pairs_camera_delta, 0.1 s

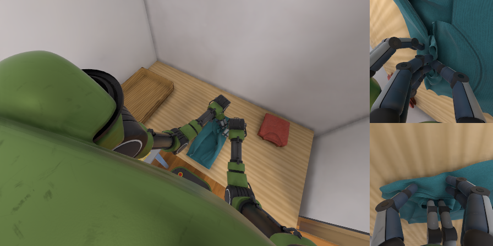R 304 56 892, -7 41 91, -65 67 -36, 56, tips 0 -37 145, 12 36 146, -12 36 146. L 268 29 896, 38 76 53, -43 -36 83, 0, tips 0 7 146, 12 -5 148, -12 -5 147. Base. Camera 843, 0 -45 -89

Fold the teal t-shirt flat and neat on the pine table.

R: position x=+1 y=+1 z=+3 grip=+1 thumb thumb_x=+0 thumb_y=+0 thumb_z=+0 index index_x=+0 index_y=+0 index_z=+0 middle middle_x=+0 middle_y=-1 middle_z=+0 | L: position x=+0 y=+0 z=+0 thumb thumb_x=+0 thumb_y=-25 thumb_z=-15 index index_x=+0 index_y=+21 index_z=-11 middle middle_x=+0 middle_y=+18 middle_z=-10 | base forward=+0 left=+0 turn_left=+0.0
